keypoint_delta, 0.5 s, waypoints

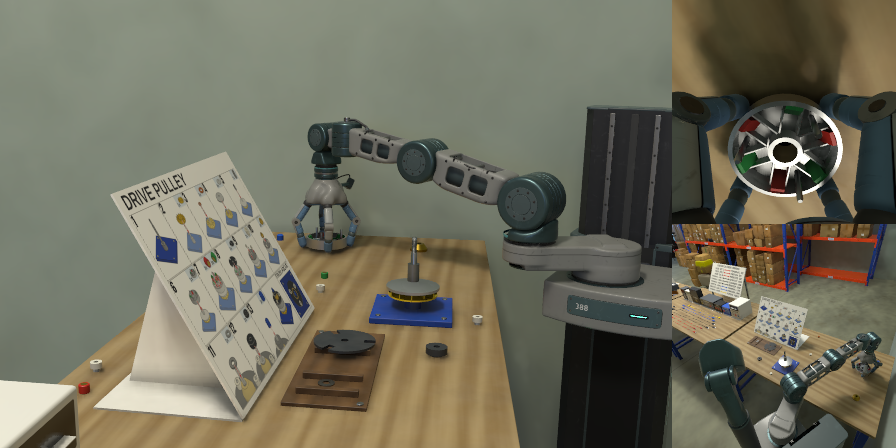R -21 451 1942, 0 100 0, 11 0 -99, 97, tips 0 -58 157, 59 0 157, 0 58 157, -56 0 158. Base. Camera 473, 0 21 98, 100 -1 0

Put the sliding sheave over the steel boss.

R500476500502500483498500518t500523496i465500493m500466493r533500492 B500500500
